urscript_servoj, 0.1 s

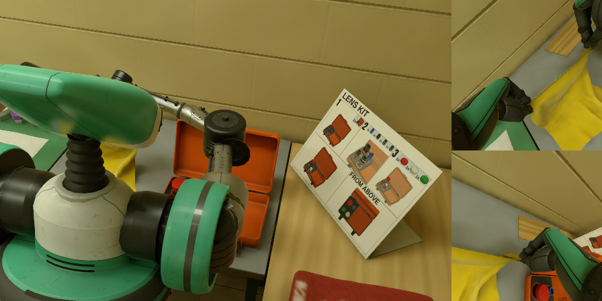R joints 102 -2 -89 71 57 -94 92, 568 100 159, -5 1 -100, 93 -37 -5, 0, tips 14 44 124, 22 48 125, 6 50 126, -13 47 121, -28 49 110. L joints 55 58 -30 96 71 -75 8, 574 308 147, -8 -9 -99, -96 28 5, 0, tips 14 -42 124, 22 -50 125, 5 -47 125, -13 -47 122, -27 -49 109. Torso joints 206. Base. Camera -478 -336 950, 78 14 -60, 21 -98 5
servoj([1.7732, -0.0295, -1.5547, 1.2393, 1.0021, -1.6367, 1.6138]) # right
rq_move(255) # right
set_thumb([0.014, 0.044, 0.124]) # right
set_index([0.022, 0.048, 0.125]) # right
set_middle([0.006, 0.050, 0.126]) # right
set_ring([-0.013, 0.047, 0.121]) # right
set_little([-0.028, 0.049, 0.110]) # right
servoj([0.9561, 1.0190, -0.5317, 1.6764, 1.2365, -1.3132, 0.1423]) # left
rq_move(255) # left
set_thumb([0.014, -0.042, 0.124]) # left
set_index([0.022, -0.050, 0.125]) # left
set_middle([0.005, -0.047, 0.125]) # left
set_ring([-0.013, -0.047, 0.122]) # left
set_little([-0.027, -0.049, 0.109]) # left
set_torso([0.206])
set_base([0.000, 0.000, 0.0000])

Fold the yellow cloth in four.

servoj([1.7651, -0.0603, -1.5923, 1.1136, 1.0064, -1.5535, 1.5543]) # right
set_thumb([0.020, 0.081, 0.101]) # right
set_index([0.018, 0.026, 0.113]) # right
set_middle([0.005, 0.037, 0.119]) # right
servoj([1.0042, 0.9398, -0.5664, 1.5526, 1.1916, -1.2961, 0.0834]) # left
set_thumb([0.020, -0.081, 0.101]) # left
set_index([0.018, -0.026, 0.113]) # left
set_middle([0.005, -0.036, 0.119]) # left
set_little([-0.027, -0.050, 0.109]) # left
set_base([0.000, 0.000, -0.0002])
